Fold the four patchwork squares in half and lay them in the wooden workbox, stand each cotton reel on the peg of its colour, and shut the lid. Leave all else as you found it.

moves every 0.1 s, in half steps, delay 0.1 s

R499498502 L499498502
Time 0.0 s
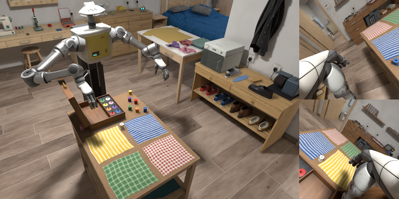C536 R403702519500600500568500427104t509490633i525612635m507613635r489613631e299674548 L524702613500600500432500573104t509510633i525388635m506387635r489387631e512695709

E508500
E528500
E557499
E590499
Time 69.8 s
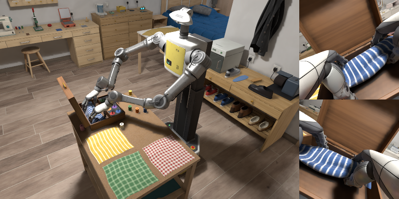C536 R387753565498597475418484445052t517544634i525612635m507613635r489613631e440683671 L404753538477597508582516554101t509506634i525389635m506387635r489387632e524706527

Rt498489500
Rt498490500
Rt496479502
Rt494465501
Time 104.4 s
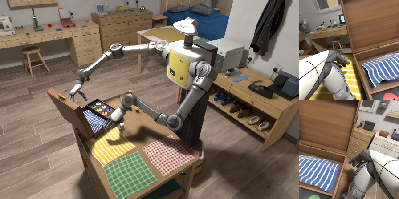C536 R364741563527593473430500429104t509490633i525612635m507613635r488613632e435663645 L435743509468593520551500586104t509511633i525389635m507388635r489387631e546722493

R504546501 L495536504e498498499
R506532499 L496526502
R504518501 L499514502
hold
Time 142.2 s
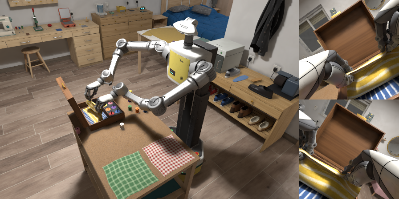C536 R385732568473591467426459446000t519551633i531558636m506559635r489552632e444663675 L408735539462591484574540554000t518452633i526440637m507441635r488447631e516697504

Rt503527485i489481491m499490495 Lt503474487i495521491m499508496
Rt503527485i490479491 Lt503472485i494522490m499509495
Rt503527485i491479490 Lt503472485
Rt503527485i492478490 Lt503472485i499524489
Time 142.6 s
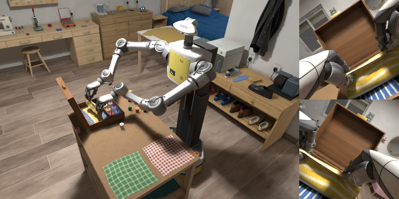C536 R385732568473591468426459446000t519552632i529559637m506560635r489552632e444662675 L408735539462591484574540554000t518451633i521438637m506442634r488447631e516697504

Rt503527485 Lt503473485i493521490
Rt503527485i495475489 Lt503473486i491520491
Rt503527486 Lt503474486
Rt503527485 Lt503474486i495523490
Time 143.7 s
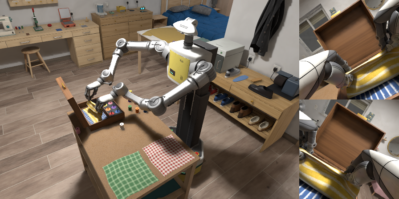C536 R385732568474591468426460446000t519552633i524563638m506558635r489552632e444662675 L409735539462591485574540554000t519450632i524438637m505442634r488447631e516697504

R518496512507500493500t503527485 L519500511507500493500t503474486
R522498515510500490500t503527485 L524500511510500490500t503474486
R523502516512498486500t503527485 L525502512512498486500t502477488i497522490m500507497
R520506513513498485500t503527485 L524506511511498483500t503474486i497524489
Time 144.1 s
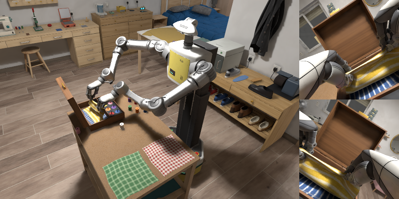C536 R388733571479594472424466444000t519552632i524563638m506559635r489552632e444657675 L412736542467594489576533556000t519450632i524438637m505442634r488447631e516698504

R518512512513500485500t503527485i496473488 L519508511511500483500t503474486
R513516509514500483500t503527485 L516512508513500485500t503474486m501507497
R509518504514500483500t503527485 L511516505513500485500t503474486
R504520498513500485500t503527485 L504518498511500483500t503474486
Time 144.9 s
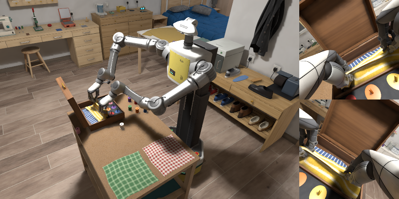C536 R392740574501599488420494440000t519552632i526563638m506559635r489552632e439646665 L416742544489599504580506560000t519449632i523437637m507442634r488447631e515697505

R485514487510500490500t503527485e483474436 L487510487510498490500t503474486
R487512491508500491500t503527485e489484449 L490510490506498492500t503474486
R488502492506500495500t503527485e490490457 L493502493503500495500t503474486
R495504497t503527485e495494472 L496500495t503474486
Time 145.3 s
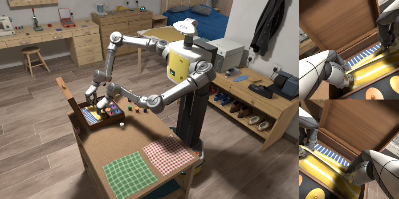C536 R389745571512599495421507440000t519552632i526563638m506559635r489552632e436641653 L413746542499599513579493560000t519449632i523437637m507442634r488447631e513695508

R499498497t502522489i495476490m500492496e497498486 Lt503474486
Rt502518492i496479492m500493497 L504498498t503474486
Rt500510496i495484494m501496498 Lt502479489i498523490m499506497
Rt501513494 Lt502480490i499522491
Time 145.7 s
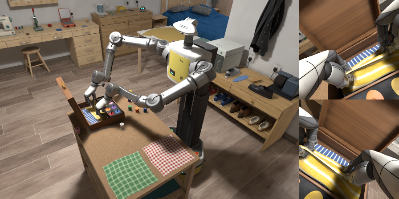C536 R388746571513599497421509440000t519552632i530560637m506559635r489552632e435640651 L412747542500599513580492560000t519449632i523437637m507442634r488447631e513694509

Rt501517492i493481493m500494497 L504500498501498498500t502476488i499524490m500506497
R504502501503500499500t502520490i494479491m500493496 L504502498502498497500t503474486i499526489m500507497
R504506501505500496500t502524488i494477490m500492496 L503504499503500495500t503474486i491521490
R503508502504500493500t503527485i494475488m500491495 L504506498505502496500t503474486i490519491e492490502
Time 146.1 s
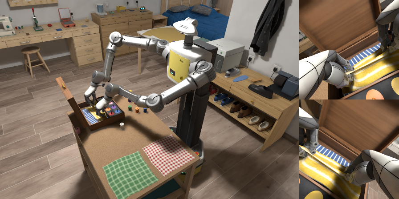C536 R388746571513599497421509440000t519552633i527562638m506559635r489552632e435640650 L412747542501599514579490560000t519449632i531442636m506442634r488447631e513694509

R505510503506502492500t503527485i492476489 L506508499507502493500t503475486e491484499
R508510506508502491500t503527485 L510508500507500490500t503475486e490482500
R510506510510500492500t503526485e498486464 L512506501507500490500t503475487i494524490e492486504
R510502510507500493500t503526485e498490474 L513502502506500492500t502475487
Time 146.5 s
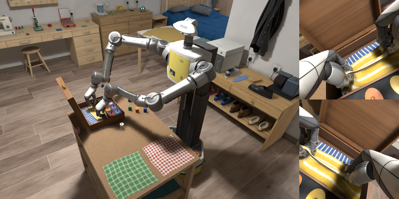C536 R389749571519598500421515441000t519552632i528561637m506559635r489552632e434637644 L412749542506598518579485559000t519448632i527438637m505442635r488447631e511692509

R510500510506500495500t503526485e498496484 L513502502504500493500t503475487i495525489
R510500507t502523488i493477491m500491496e499498487 L509500504503500495500t502478489i501525490m501505497
Rt503526486i493476489m500490495e498504492 L507500500t503475487i499527489m501506497
R504500501501500498500t503526486 Lt503475486i494525489m500507496r500501500
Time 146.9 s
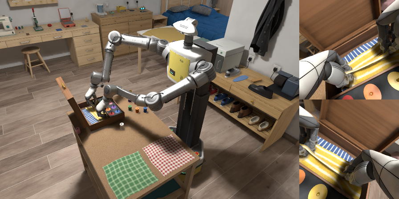C536 R391749572523597505422522441000t519552632i528561637m506559635r489552632e434635642 L414750543511597521578478558000t519448632i525437637m505443634r488447631e511691509

R504498501t503527485i496473488 Lt503475486
Rt503527485 Lt503475486
Rt503527485 Lt503475486
Rt503527485 Lt503475486
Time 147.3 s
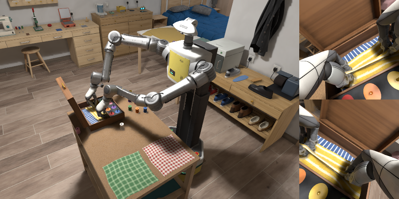C536 R391749573524597505422523441000t519552632i525563638m507559635r489552632e434635642 L415750543512597522578477558000t519448632i525437637m506443634r488448631e511691509

R503498499t502520489i496478490m499494496r500503500e499512502 L503496499t502481490i496521491m500504497r500497500
R499496497499502502500t499501498i499493497m499502499r499511501 L499496497501500503500t499500498i499506496m501495500r500489501
R498496499498502503500t497482502i500505498m500511500r500516501 L498494496498500503500t497518502i500494498m501487501r500485500
R497494498t496477502i500511499m500512500r500518501e499520509 L499494494498500503500t496522503i500491499m501486502r500489500
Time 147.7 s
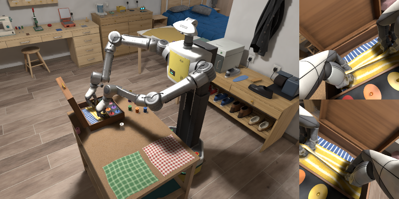C536 R391749572524597504422522442000t519551632i525564637m506561635r489559632e434636643 L414750543511597522578478558000t519449631i525437636m506441633r488441632e511691509

R499496497498500503500t496476502i499510498m501512500r500510499e498520506 L498494496498502503500t496523503i500490500m500489502r500491499
R499496497498500503500t498489501i500505500m500504501e499512502 L498496496498502503500t498510501i500495500m500496500r500494500
R499496494497502505500t499495501e500506500 L498494496498500503500t500502500m500499500
R498496496e498512499 L498494496498500503500
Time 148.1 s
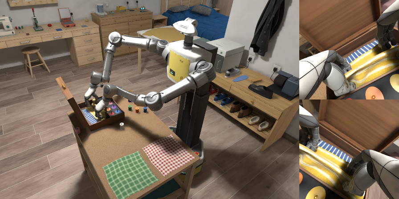C536 R390749572522598503421520442028t515528634i525573635m507573635r489572632e434639646 L413749542509598520579481558027t515471634i525428635m506428636r488430631e511691509

R501496498t500501500i500499500m500499500e499506497 Lr500499500
R503496499499500502500t500502500e499504497
L503498499
Rt500501500
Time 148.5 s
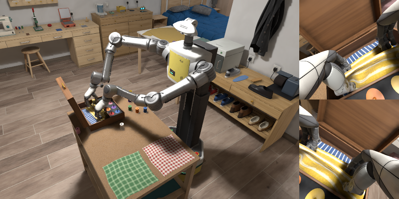C536 R389748571520598502420517442027t515529634i525572636m506572636r489572632e434640647 L412749542508598519579482558026t515471634i525428635m506428635r488428631e511691509

hold
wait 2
R507496497 L505498496
hold
hold
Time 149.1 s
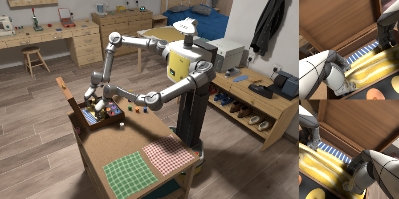C536 R389748571520598502420517442026t515529634i525572636m506572636r489572632e434640647 L412749541508598519579482558026t515471634i525428635m506428635r488428631e511690509

hold
R500494500499500502500t500498500i500502500m500502500r500502500 L503494499498500503500t500503500i500497500m500497500r500497500
R498492499498500503500t499495500i500505500m500505500r500506500 L502490501497500505500t499506500i500494500m500494500r500494500
R498488499496500507500t499494500i500507500m500507500r500507500 L500486500496500507500t499506500i500494500m500494500r500494500
R498482499494500508500i500505500 L498482499496502509500
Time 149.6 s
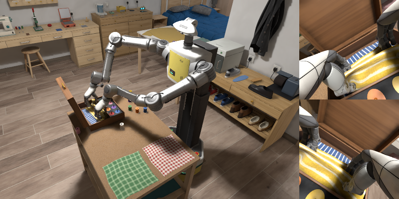C536 R389748571519598501420516442030t515528634i525574636m506574636r489574632e434640648 L412748541506598517580484559032t515473634i525425635m507425635r488425631e511691508

R500478500493500510500 L497476498493502510500
R501470498490502510500 L497470498493502510500
R504466501490502510500 L498464499492502512500
R503462502492502512500 L498460496492502512500
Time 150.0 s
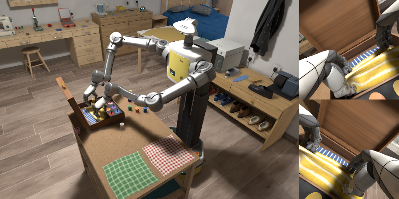C536 R388744570512599496419508442039t514523634i525579636m506579636r489579632e436642654 L411744541500599513581492558039t514477634i525422635m507421635r488421631e511690506

R506466502493502510500 L499462497493502510500
R504470501494504508500 L501466498494504508500
R504476501494502505500 L501474498496502507500
R503482499 L501482498497502505500
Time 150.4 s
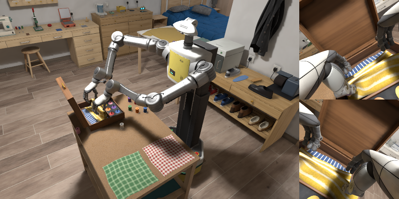C536 R388737571505599491418499443039t514523634i525579636m506579636r489579632e437643661 L410737540493599508582501557039t514477634i525422635m507421635r488421631e512689503

R504490501499500502500 L502490497
R503494499
hold
hold
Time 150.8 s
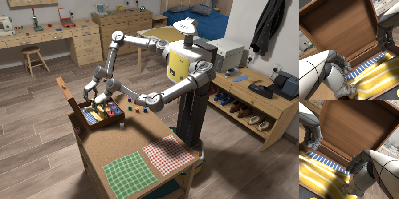C536 R388734571503599490418497443039t514523634i525579636m506579636r489579632e438642663 L409734540491599506583504556039t514477634i525422635m507421635r488421631e512688502

R503502499 L503502502
R503508499 L503508502e497498505
R503514499 L506514502500498500500
R503518499 L506520499
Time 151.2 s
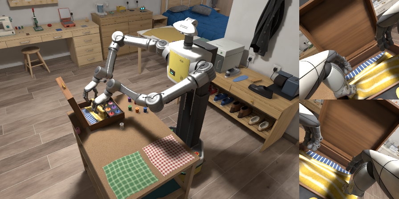C536 R388735571503599490418497444039t514523634i525579636m506579636r489579632e438643662 L409735540491599507583504556039t514477634i525422635m507421635r488421631e512688503

R503522499500498500500 L506526502500498500500
R503528499e495522489 L506530502500498500500
R503526499499498502500e495518489 L507528504500498500500
R504520498e497520491 L505524503500498500500
